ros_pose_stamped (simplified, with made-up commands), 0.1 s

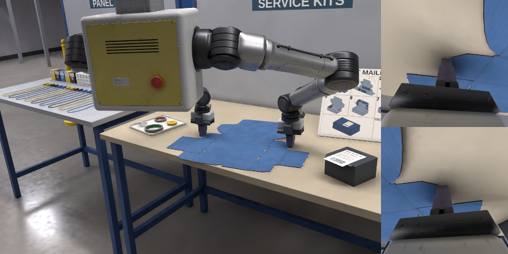R 417 -416 812, 0 -3 -100, -23 -97 3, 0. L 505 -28 813, 0 3 -100, -23 -97 -3, 0. Base. Camera -1055 -441 1416, 90 27 -33, 26 -96 -7
right_pose: {position: {x: 0.4166, y: -0.4157, z: 0.8125}, orientation: {x: 0.993, y: -0.116, z: 0.002, w: 0.016}}
right_gripper: {position: 0.0000}
left_pose: {position: {x: 0.5048, y: -0.0282, z: 0.8126}, orientation: {x: -0.993, y: 0.116, z: 0.003, w: 0.014}}
left_gripper: {position: 0.0000}
base: {forward: 0.0000, left: 0.0000, turn_left: 0.000}

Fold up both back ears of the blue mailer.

right_pose: {position: {x: 0.4018, y: -0.4010, z: 0.8115}, orientation: {x: 0.985, y: -0.172, z: -0.002, w: 0.007}}
right_gripper: {position: 0.0050}
left_pose: {position: {x: 0.5338, y: -0.0351, z: 0.8126}, orientation: {x: -0.985, y: 0.172, z: -0.001, w: 0.011}}
base: {forward: 0.0001, left: 0.0000, turn_left: 0.000}
